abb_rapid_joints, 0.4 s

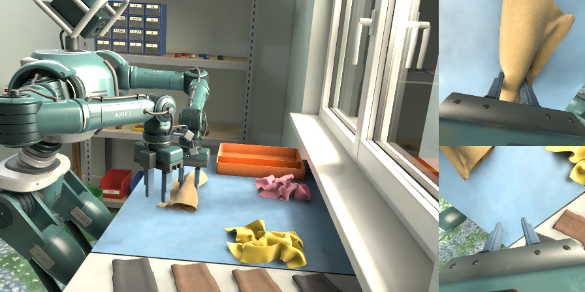R joints 103 76 -102 127 93 -88 -9, 348 -301 845, 1 1 -100, 87 -50 0, 39. L joints 90 10 -103 98 88 -77 -2, 387 -30 761, 1 0 -100, -100 1 -1, 33. Torso joints 265. Base. Camera 541 -1229 1242, -6 96 -28, 100 7 6
T_ROB_R: MoveAbsJ [103.2,75.7,-101.7,127.5,93.2,-88.1,-8.7], vmax, fine, tool0;
T_ROB_R: g_MoveTo 39.2;
T_ROB_L: MoveAbsJ [90.2,9.7,-103.2,98.2,88.0,-76.8,-1.7], vmax, fine, tool0;
T_ROB_L: g_MoveTo 33.2;
Set_torso [265.0];
Set_base [0.0,0.0,0.0];

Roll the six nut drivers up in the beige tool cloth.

T_ROB_R: MoveAbsJ [103.0,75.7,-101.8,127.5,93.0,-88.0,-8.7], vmax, fine, tool0;
T_ROB_L: MoveAbsJ [92.4,10.1,-102.3,98.6,90.2,-77.7,-1.0], vmax, fine, tool0;
T_ROB_L: g_MoveTo 24.1;
Set_torso [266.3];
Set_base [-0.2,0.1,0.0];
